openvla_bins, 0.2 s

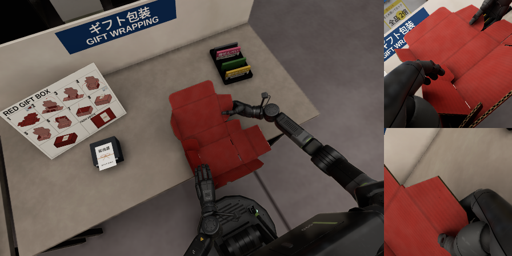R 153 -77 1052, -93 35 -11, -31 -62 72, 0, tips 16 42 123, 22 57 124, 5 50 124, -12 48 120, -27 52 109. L 67 233 967, -5 -14 99, 12 98 14, 96, tips 15 19 118, 21 -114 119, 4 -116 119, -13 -115 117, -28 -110 98. Base. Camera 1818, 1 -39 -92

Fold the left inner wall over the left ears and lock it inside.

129 130 124 133 126 132 0 128 128 128 128 128 128 128 128 128 128 128 128 128 128 128 127 125 126 122 129 128 255 128 137 125 128 128 129 128 130 130 128 129 128 128 128 128 128 128 128
